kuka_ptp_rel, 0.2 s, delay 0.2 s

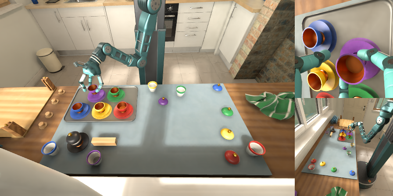R joints 55 11 124 18 -69 166, 393 -358 95, 37 -28 -88, -71 53 -47, 56, tips 0 -36 153, 31 18 153, -32 19 153. Torso joints 621. Base. Camera 947 -1 628, -66 -3 -75, -1 100 -4

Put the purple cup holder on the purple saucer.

PTP_REL {A1 -0.01, A2 -0.87, A3 -1.18, A4 0.28, A5 1.95, A6 -0.70}
GRIP(41.9)
